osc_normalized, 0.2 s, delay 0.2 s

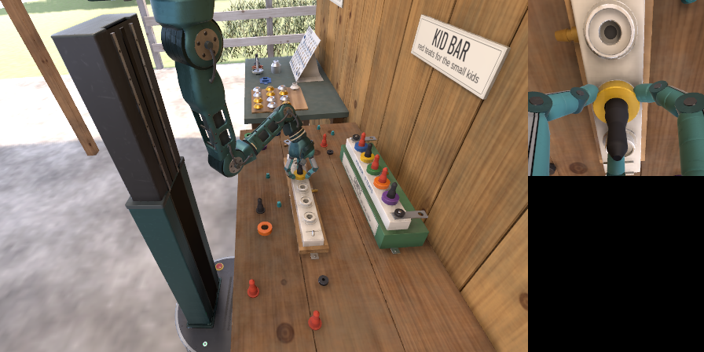R 342 182 68, 0 0 -100, -87 49 0, 42, tips 0 -30 151, 26 15 151, -24 14 151. Base. Camera 271 -649 747, -6 77 -64, 100 4 -5

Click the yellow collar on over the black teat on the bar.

[0.002, 0.000, -0.019, -0.001, 0.000, 0.014, 0.53, 0.000, -0.191, 0.098, 0.225, 0.132, 0.160, -0.219, 0.128, 0.160, 0.000, 0.000, 0.000]
